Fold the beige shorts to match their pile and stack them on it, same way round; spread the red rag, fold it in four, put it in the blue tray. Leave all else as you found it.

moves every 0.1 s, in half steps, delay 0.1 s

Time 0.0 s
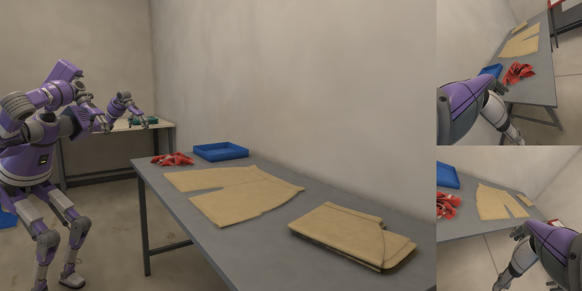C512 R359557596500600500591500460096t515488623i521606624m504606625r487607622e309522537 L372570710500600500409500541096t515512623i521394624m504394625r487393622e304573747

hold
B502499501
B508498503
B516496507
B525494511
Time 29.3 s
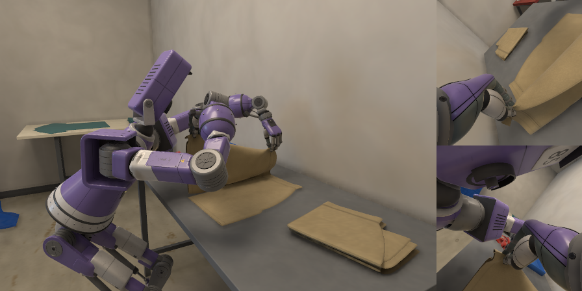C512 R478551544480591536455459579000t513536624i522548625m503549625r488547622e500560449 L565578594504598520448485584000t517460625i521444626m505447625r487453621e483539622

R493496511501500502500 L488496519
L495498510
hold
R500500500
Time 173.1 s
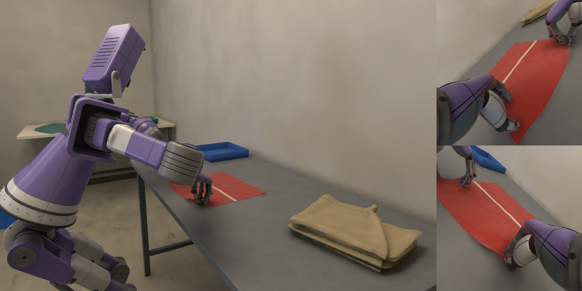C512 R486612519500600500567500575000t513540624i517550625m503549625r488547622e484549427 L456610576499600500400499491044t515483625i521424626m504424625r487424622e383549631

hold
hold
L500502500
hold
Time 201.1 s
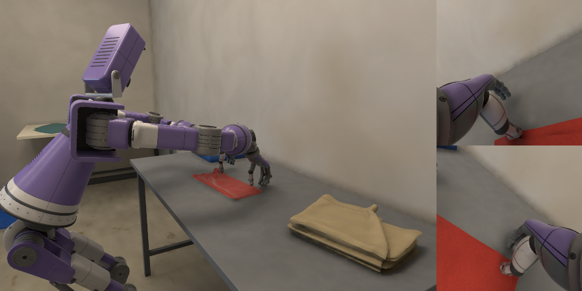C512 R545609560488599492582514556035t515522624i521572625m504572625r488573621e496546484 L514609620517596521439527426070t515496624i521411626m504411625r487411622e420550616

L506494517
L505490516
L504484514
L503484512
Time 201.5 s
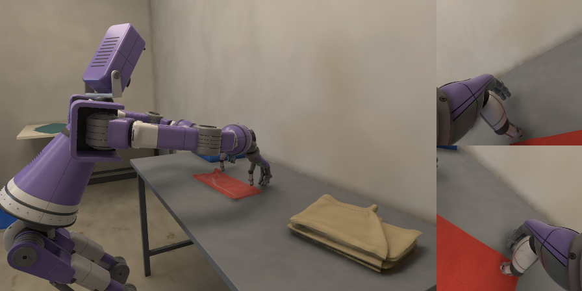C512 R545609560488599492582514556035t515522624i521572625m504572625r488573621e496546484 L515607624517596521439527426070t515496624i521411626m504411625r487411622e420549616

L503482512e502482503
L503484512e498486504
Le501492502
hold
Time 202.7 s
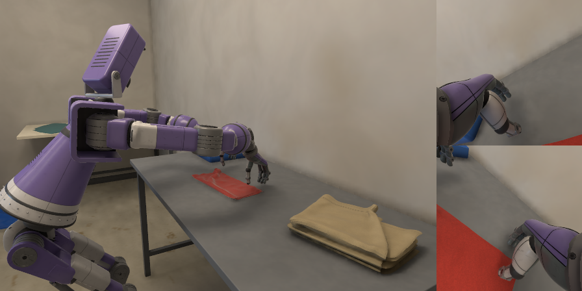C512 R542606559491599493576511564054t515512624i521581625m504581625r488582621e497545480 L515602626517597518430525433060t515490624i521414626m504417626r487417622e418545618

R478476495505476497500 L499486487496526505500t500501500i500499500
R477476493504476495500 L499486487496528505500t500493500i500502500m500502500
R475476494506474494500 L498486485496528505500t500499500i500501500m500500499
R475478494507474496500 L499488484496530505500t500495500i500502500m500501500
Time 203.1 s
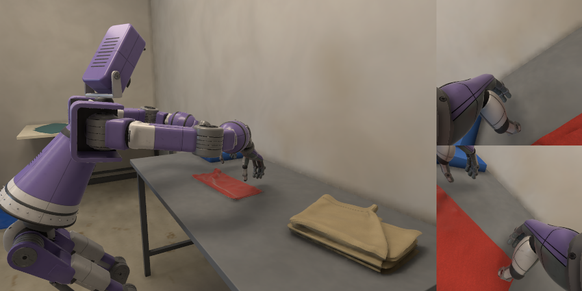C512 R538601558496600495565506576054t515512624i521581625m504582625r488582621e497544472 L515599623517598512418520447054t515487625i521416626m504419626r487418622e414543621

R475484494505472497500e499492468 L500490481495530508500t500503500i500501500m500499500
R472488494505472497500 L500492481495532508500
R474490495505472497500 L499494479497532507500e493484504
R474496495503470498500 L499496479499534506500e495486503
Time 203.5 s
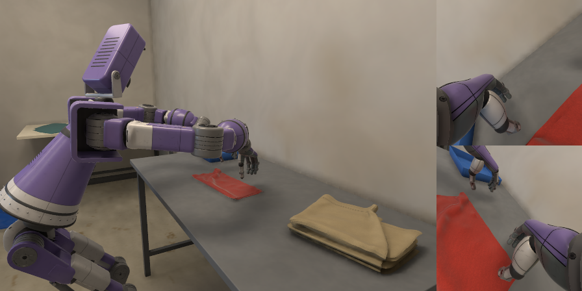C512 R533597557500600499550501586054t515512624i521581625m504582625r488582621e497542466 L515597619514599507408515464054t515487625i521417626m504418625r487418622e412540622

R473498498502470499500 L501496478502534503500e498490501
R474498500500470500500 L501498476502534503500
R472498501498470501500 L502498473502534503500
R472500501498470501500 L504498472502536503500
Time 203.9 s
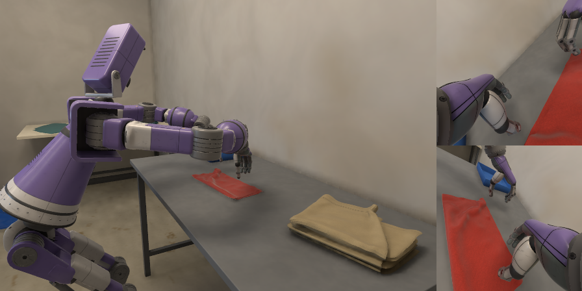C512 R527597556501600500528499596054t515512624i521581625m504582625r488582621e497543463 L515596614512599504401512490055t515488625i521418626m504418625r487418622e412538623

R471498502501470502500 L504498472502536503500
R471498502501470502500 L503498470502536503500
R471500502500468500500 L503500467502536503500
R470500505498468501500 L503500467502536503500
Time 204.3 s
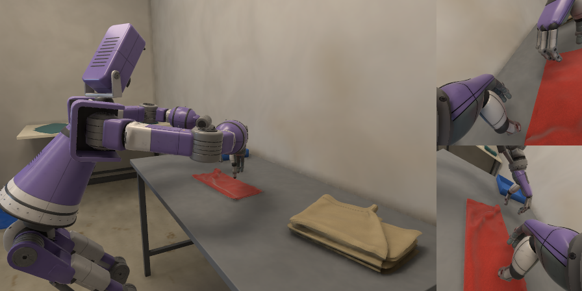C512 R522596557501600501509499600054t515512624i521581625m504582625r488582621e497545462 L515596608511599503401510513055t515488625i521418626m504418625r487418622e414539622

R471498506498470501500 L504500469502534503500
R472498508500472500500 L505498466502534503500
R472500508500472500500 L503500467502532503500
R472500508500472500500e501500516 L505498466504534502500e525502484
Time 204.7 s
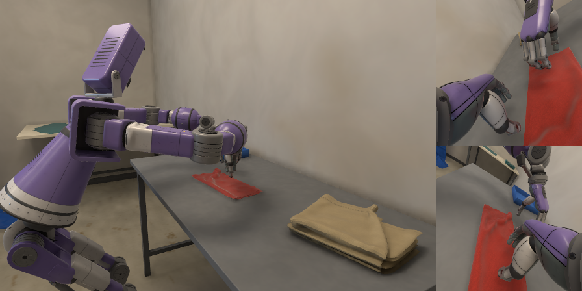C512 R516596558501600500487500599054t515512624i521581625m504582625r488582621e497546464 L516596601509600502407507537055t515488625i521418626m504418625r487418622e417541619

R472500508500472500500e502500518 L506500468505532504500
R475498509498474501500e501500521 L506498468503530505500
R475500509498474501500e500502519 L506500468502530503500
R476500510500476500500 L505500471501528502500
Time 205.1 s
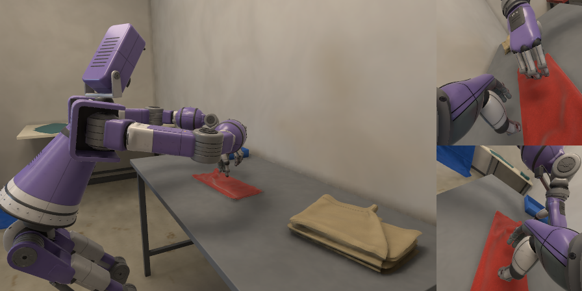C512 R509596560501600500465500594054t515512624i521581625m504582625r488582621e497547468 L517595594506600503420504560055t515488625i521418626m504418625r487418622e423542615

R476500510500476500500 L506500468502526503500
R478500509500478500500 L507500470502526503500
R479500508500480500500 L505500471502524503500
R482500509500482500500 L506500475501522502500
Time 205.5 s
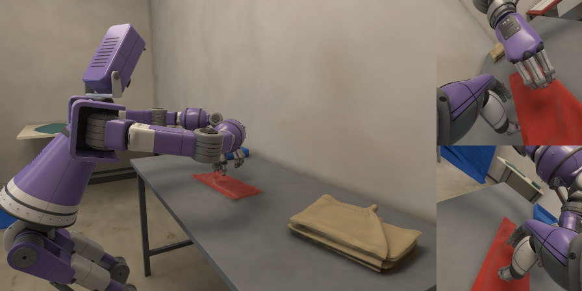C512 R504596562501600500450500587054t515512624i521581625m504582625r488582621e497547472 L518596587505600503433501574055t515488625i521418626m504418625r487418622e428544610

R482500509500484500500 L504500476501518502500
R489500505498490501500 L503500486501512502500
L501500494
hold
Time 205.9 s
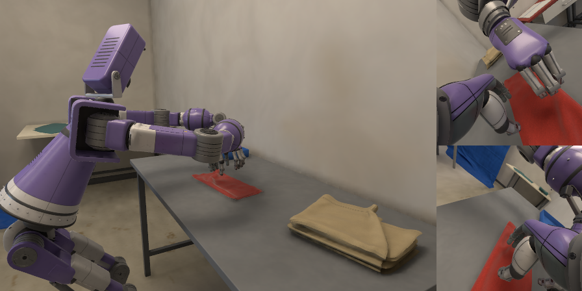C512 R501596563501600500442500581054t515512624i521581625m504582625r488582621e497548475 L519596583504600503442500581055t515488625i521418626m504418625r487418622e432544605

hold
hold
hold
L499500503
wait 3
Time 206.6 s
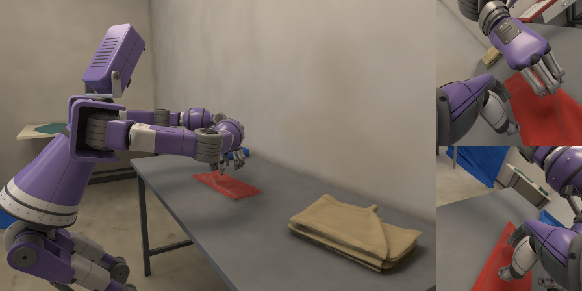C512 R501596563501600500442501581054t515512624i521581625m504582625r488582621e497548475 L519596584504600503442500581055t515488625i521418626m504418625r487418622e432544605

R500506500 L502506499
R499512503 L501510497
R498516504 L502516496
R496518505 L502520496
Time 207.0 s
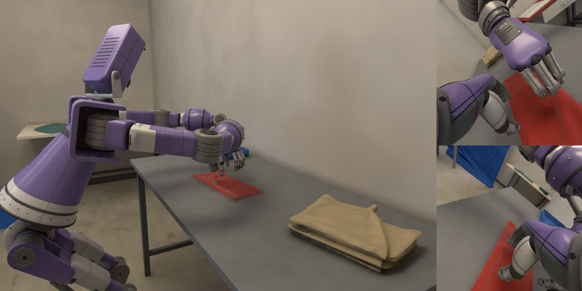C512 R501597563501600500442501581054t515512624i521581625m504582625r488582621e497548475 L519597583504600503442500581055t515488625i521418626m504418625r487418622e433545605

R496522505 L503524493
R496524505501502502500 L503524493
R496526505 L504526495500502500500
R496526505 L504526495
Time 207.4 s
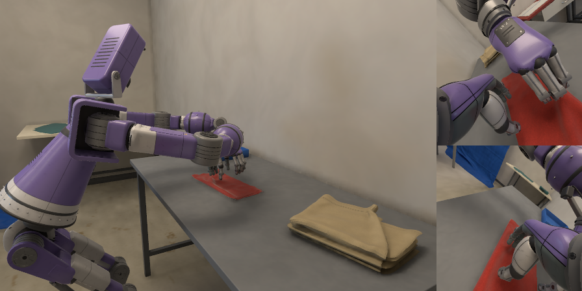C512 R500602564500600500443500582054t515512624i521581625m504582625r488582621e496551476 L520602582504600503442500581055t515488625i521418626m504418625r487418622e433547604

R497526507 L503526493
R497524507 L503524493
R496522505e498504504 L504522495
R498520504 L504522495501502497500
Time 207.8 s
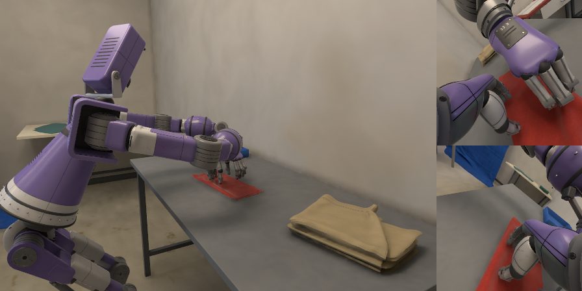C512 R500607565500600500443500582054t515512624i521581625m504582625r488582621e495554477 L520607581504600503443500582055t515488625i521418626m504418625r487418622e434550601

R498516504502502499500 L502518496
R497514502 L501514497
R498506501
hold
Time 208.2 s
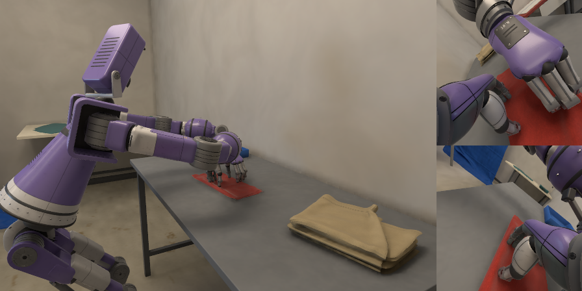C512 R499610566500600500443500582054t515512624i521581625m504582625r488582621e495555478 L521610581505600503443501582055t515488625i521418626m504418625r487418622e435552600

hold
R500502500 L500502500
R500504500 L500504500
R500506500 L502508499
R500508500 L502508499
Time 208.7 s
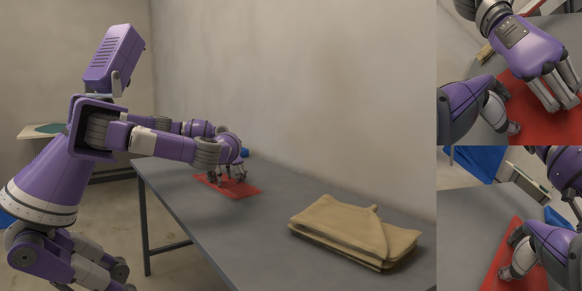C512 R499611566500600501443500582054t515512624i521581625m504582625r488582621e495555478 L521611581505600503443501582055t515488625i521418626m504418625r487418622e435552600

R500510500 L500508500
R500510500 L501508502
R500510500 L501510502
R500510500i500501500 L501512502i500501500
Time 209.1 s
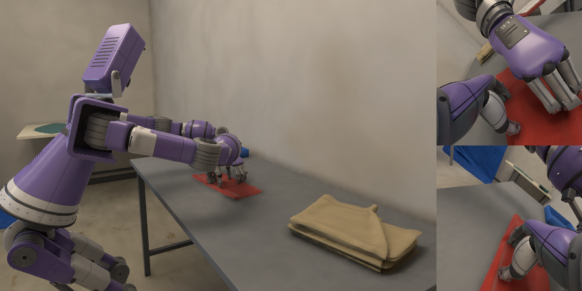C512 R499612566500600501443500582055t515512624i521581625m504581625r488582621e495556478 L521612580506600503443501582056t515488625i521418626m504418625r487418622e435553599

Ri500501501
Rm500501501 Lt499499500
hold
L499510503i500500499
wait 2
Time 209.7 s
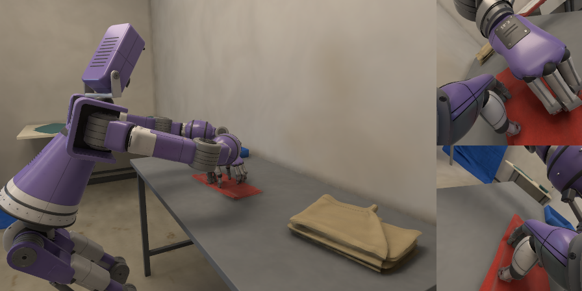C512 R499612566500600501443499582055t515511624i521581626m504581625r488582621e495556478 L521612580506600503443501582056t515489624i521418625m504418625r487418622e436553599

Ri500502500m500502501 L499510503
Rt500501501 Lt499498500
Li500501501
Rt500502501
Rm500502500
Rt500502500i500498500m500498500r500497500 Lt500497500i500503500m500503500r500503500
Rt500507500i500492500m500491500r500492500 Lt500491500i500508500m500508500r500508500
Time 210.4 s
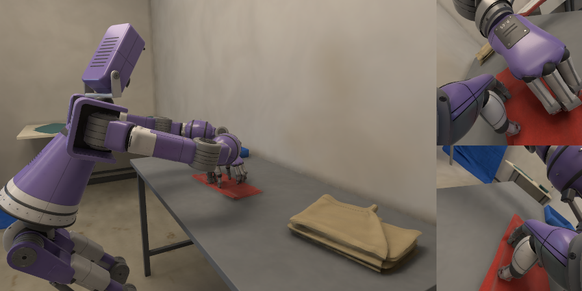C512 R499612566501600501444500583055t515512625i521582626m504582626r488582621e495556478 L521612580506600503443501582055t515488624i521418625m504418625r487418622e435553599

Rt500510499i500489500m500488500r500488500 Lt500488500i500512500m500512500r500512500
Ri500488500m500488500r500488500 L499512503t500488500i500512500m500512500r500512500
Rt500511500i500487500m500489500r500489500 Lt500489500i500513500m500512500r500511500
R501508497t500511500i500494500m500495500r500495500 L499512503t500490500i500506500m500505500r500505500
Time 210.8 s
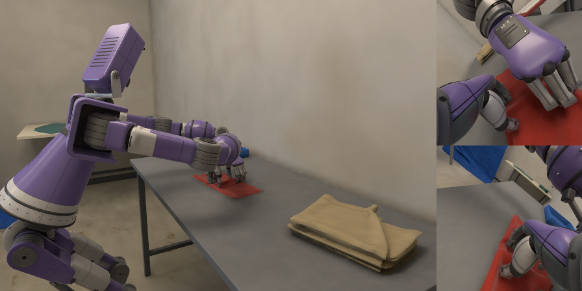C512 R499612566501600501443500582039t515518625i521573626m504571625r488571621e495556478 L521612580506600503443501582037t515480625i521427626m504429625r487429622e435553599

R501510497t500510500i500494500m500495500r500496500 Lt500496500i500506500m500504500r500504500
Rt501504499i500495499m500497499r500493500 L499510503t500496500
Rt501508498i500491498m500495499r500492500 Lt500497499i500503499r500506500
Rt501509498i500491498m500494499r500493500 Lt501492498i500505499m500503499r500506500
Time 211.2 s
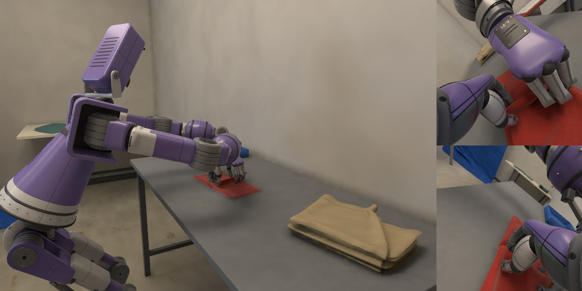C512 R499612566501600501443500583022t515527625i521564626m504564625r488563622e495556478 L521612580506600503443501582023t515473625i521435626m504436625r487435622e435553599

Rr500496500 L499512503t501489497i500507498m500504499r500506500
Lr500503500
Ri500497500m500498500r500497500
Rt500501500i500498500r500497500 Lm500501500r500501500
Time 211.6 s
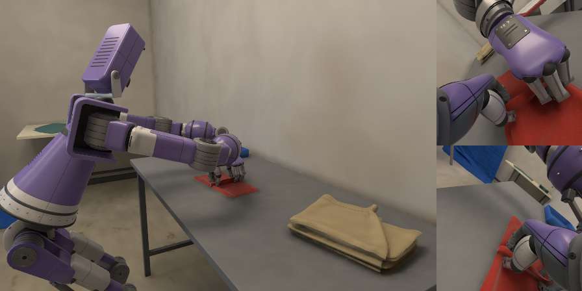C512 R499613566501600501443500582009t515533623i521556624m504558624r487556622e495556478 L521613580506600503443501582009t516464622i521440624m504440624r487442622e436554598

R500510500t500499500i500499500 L498510504t500499500
Rr500498500 Lt500501500i500501500
Rt500499501m500500501r500498500 Lt500503501i500500501r500501500
Rt500498501i500501501 L499512503t500504501
Li500499501m500499501
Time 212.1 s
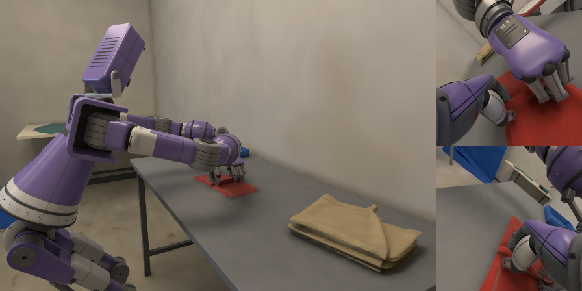C512 R499613566501600501443499582008t515533623i521555624m504556624r487553622e495556478 L521613580506600502443501582008t516464622i521441624m504441624r487443622e435554599

Lt499503501r500501500
Rm500500501r500498500
Lt500503501
Lt500503501
hold
hold
L499512506
hold
Li500498501
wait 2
L498512504
hold
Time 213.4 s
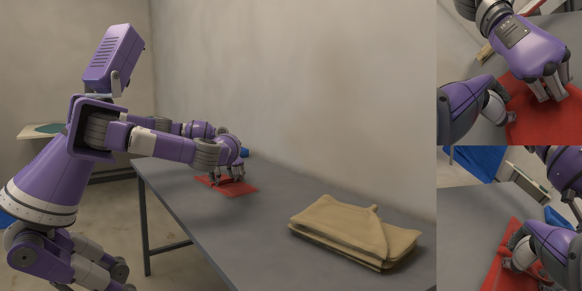C512 R499612567501600501443499582008t515532624i521555625m504556625r487552622e495556478 L521613580506600502443501582011t515466623i521441625m504440625r487444622e436554598

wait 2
R501510497t500505499i500497499m500499500 Lt500496499i500502499m500502499
Rt501514496i500492497m500496499 Lt501487496i500507498m500504498
Rt502524491i499487494m500493497 L499510503t502478491i500512495m500507497
Rt503524490i499486494m500493497 L499510503t502478491i500513496m500506498r500501500
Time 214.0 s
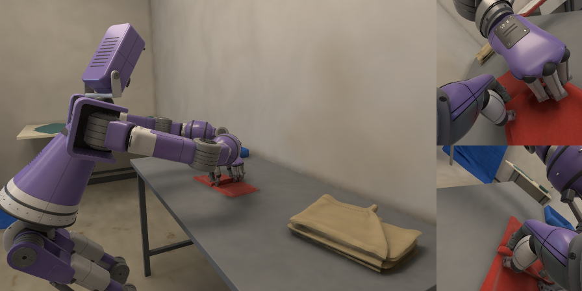C512 R499612566501600501443499582005t515534623i521554624m504554624r487552622e495556478 L521613580506600502443501582006t516463623i521442624m504442624r487444622e435554599

Rt503522491r500498499 L499510503501500502500
R501508497498500501500t503522491 Li499511496m501505498
Ri499486495m501494498 Lt502481492i499512496m501506498r500502500
Rt503523490r501498500 Lt502480491i499512495
R501510497m501493498r501497500 Li499513495m500507498r500502500
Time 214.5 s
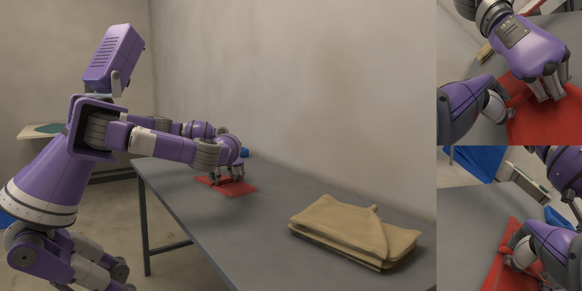C512 R499613566500600501443499582001t515537623i521553624m503553623r487551622e495556478 L521613580506600503443501582000t517459622i521444624m504444624r487445622e436554598

Rt503524490i500485494 Lr500502500
Rm501493498r500497499 Lt502479491
R501510497r500497499 Li499514495m500507497
R501510497t503526489i498485493m500492497 Lt502479491
Lr500501500
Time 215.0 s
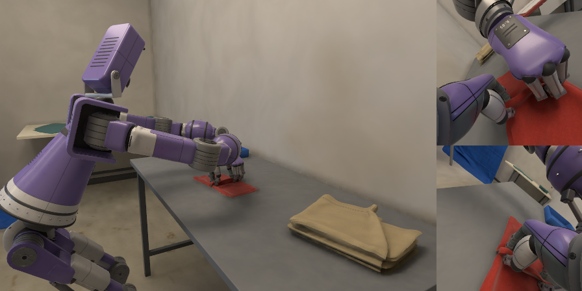C512 R499612567500600501443499582000t516536623i522551625m505552624r487550623e495556478 L521613580506600502443501582000t516459622i520444624m504445625r487448622e436554598

Lt502478490i500515494m501507497
Ri502484493
hold
Lm500508497
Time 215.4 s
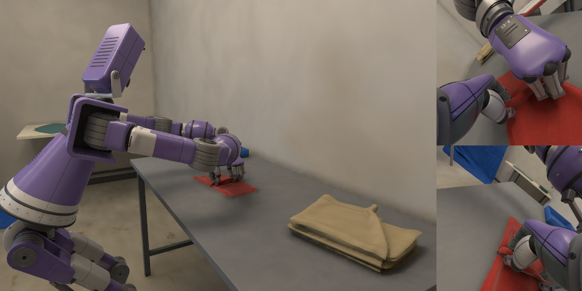C512 R499612566500600501443499582000t514536623i518552625m503551624r487549622e495556478 L521613580506600503443501582000t517460622i521445625m504445625r487449622e436554598

hold
Ri496485493 Lt501477490r500501500
R499506498 L498508504
R499498498 L498500504
R499486498500502500500t502527489 L498488504m501508496
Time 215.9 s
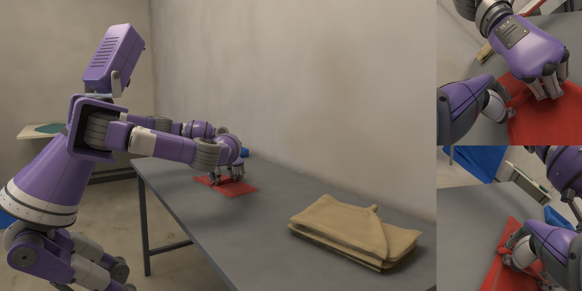C512 R499612566500600501443499582000t517536623i525551625m503551624r487549623e495556478 L521612580506600503443501582000t517460623i522445625m504446625r487450622e436554598

R499476498501504497500 L498476501t501476489i498516493r500501500
R499468498 L500468500
R499466498501504497500m501492496 L500466500
R500462500501504497500 L500464500
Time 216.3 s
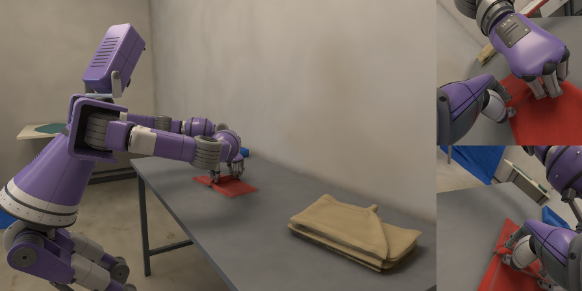C512 R499607566502600501445500583000t517536624i525551625m503551625r487550623e495554477 L521607580505600503443500582000t517459623i522444625m504446625r487451622e435551600

R500460500501504497500i494484493 L500460500
R500458500502504496500 L500458500503502501500
R500456500502504496500t501527488 L500456500
R499456498501504497500t501528488i492486494e506472494 L502454499
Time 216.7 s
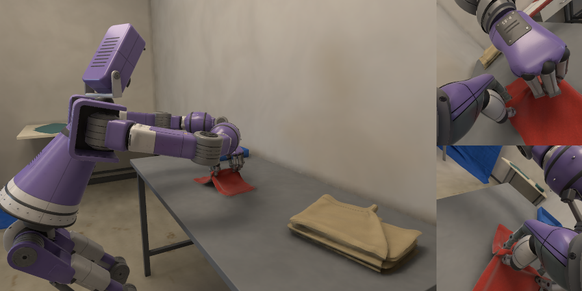C512 R499599566505600502448500585000t517536624i528550625m503551625r487550623e496550475 L521599581505600504444499583000t517459623i522444625m504446625r487451622e435548602

R500454500501506497500m502491496e505468492 L500454500
R498452501502506499500 L500452500502500499500
R500452500502506499500t501529488m501491496 L500452500
R500452500501506497500t501530487i492485493m500490495 L502452499501500497500
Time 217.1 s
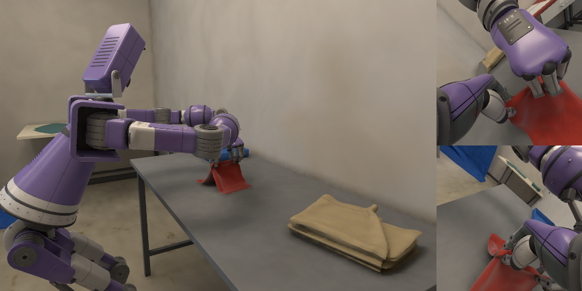C512 R499589566506600503451500587000t517535624i527549625m505551625r487550623e497544473 L521589580505600505444499583000t517459623i522444625m504446625r487451622e435542603

R501452502502506496500 L502452499501500497500e499468506
R501452502502506496500t502530487 L503452501502500496500
R501454502501506497500i496482492 L501454502
R499454503501506497500 L502456499
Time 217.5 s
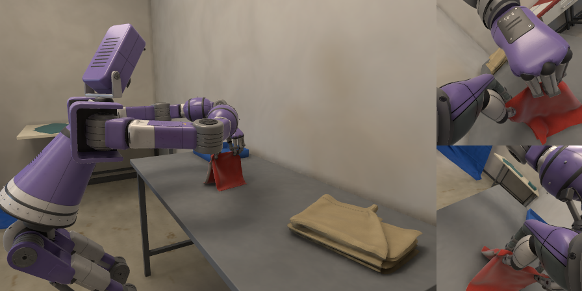C512 R500579567509600504455501589000t515536624i522551626m504550625r487549623e498540472 L521579580508600506444499583000t517459623i522444625m504446625r487451622e434536604

R499456503501506497500t503530487e500468500 L503458501502500499500
R501458502501506497500m501491496 L503458498502500496500
R501460502502504499500 L503460498
R499464503502504499500 L503464501
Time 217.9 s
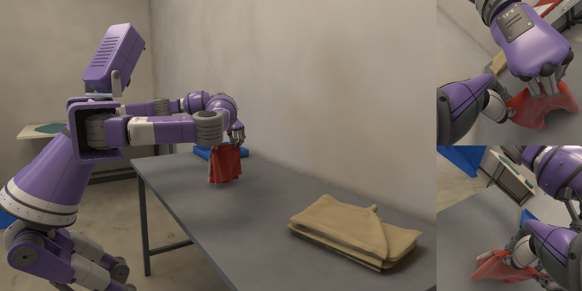C512 R500570567511599504459501591000t515535624i522550626m504550625r487549623e498534472 L522570580509599507444499583000t517459623i522444625m504446625r487451622e434532603

R500464504501504497500m500490495 L503466501502500499500
R499468503501504497500 L502470499
R501472502502504499500 L502474499501500497500
R500478500502504499500t504532487i497482492 L504478500
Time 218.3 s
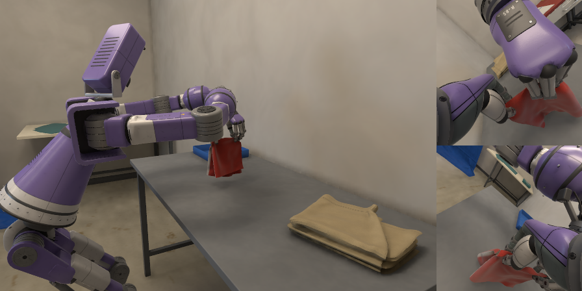C512 R500563568512599504461501592000t515535625i522550626m502549625r487549623e498531473 L522563580510599508444499583000t517459623i522444625m504446625r487451622e435528602

R500490500 L503488501
hold
Rt504532486i497481491m503489495
hold
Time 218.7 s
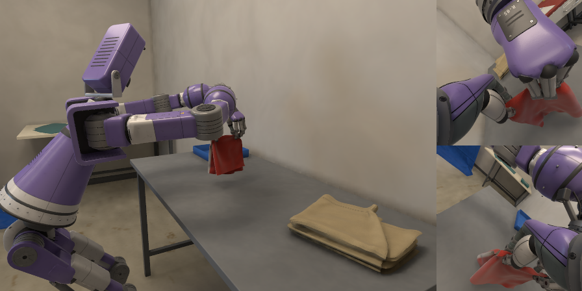C512 R500561568513599505462500593000t515535625i522550626m502550626r487549623e497529473 L523561580511599508444500583000t517459623i522444625m504446625r487451622e435527602

hold
hold
hold
hold
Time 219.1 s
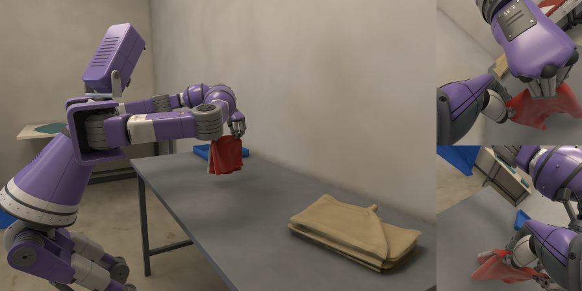C512 R500561568513599505462500593000t515535625i521550626m502549626r487549623e497529473 L523561580511599508444500583000t517459623i522444625m504446625r487451622e435527602

hold
hold
hold
hold
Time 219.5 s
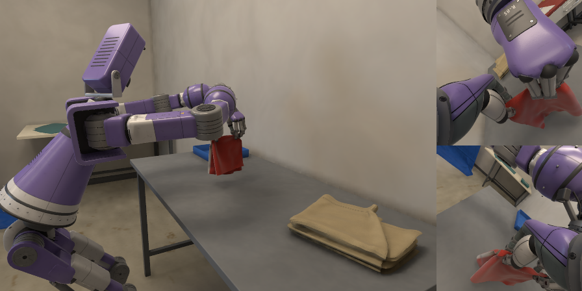C512 R500561568513599505462500593000t515535625i521550626m502549626r487549623e497529473 L523561580511599508444500583000t517459623i522444625m504446625r487451622e435527602

hold
hold
hold
hold
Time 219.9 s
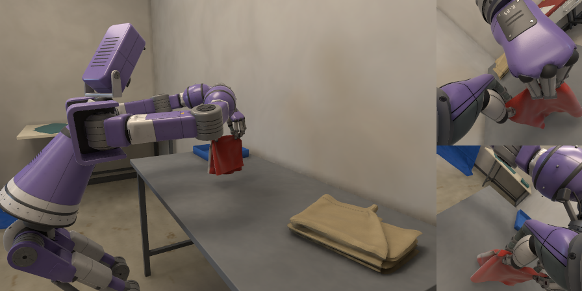C512 R500561568513599505462500593000t515535625i521550626m502549626r487549623e497529473 L523561580511599508444500583000t517459623i522444625m504446625r487451622e435527602

B500501500
B501504500
B503507500
B505511500
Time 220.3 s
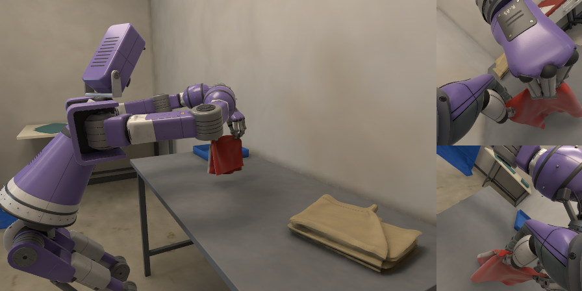C512 R500561568513599505462500593000t515535625i521550626m502549626r487549623e497529474 L523561581511599508444499583000t517459623i522444625m504446625r487451622e435527602

B506514500
B508518500
B509521500
B510525500
